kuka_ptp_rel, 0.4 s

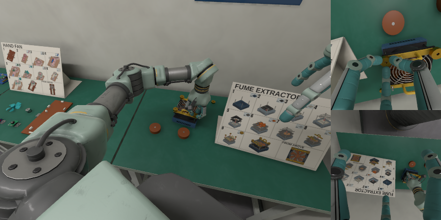R joints 117 20 -84 92 -110 129 120, 448 -56 433, 0 0 -100, 0 100 0, 142, tips 0 -82 147, 71 41 147, -71 41 147. L joints 72 36 -75 82 -142 112 132, 567 236 107, 1 0 -100, -56 83 0, 17, tips 0 16 147, 14 -9 146, -15 -8 147. Torso joints 389. Base. Head 38 46. Camera 89 50 645, 54 43 -72, 62 -79 0

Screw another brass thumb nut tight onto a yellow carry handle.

L: PTP_REL {A1 4.66, A2 0.59, A3 -8.46, A4 0.23, A5 7.78, A6 -6.95, A7 -45.92}
L: GRIP(0.0)
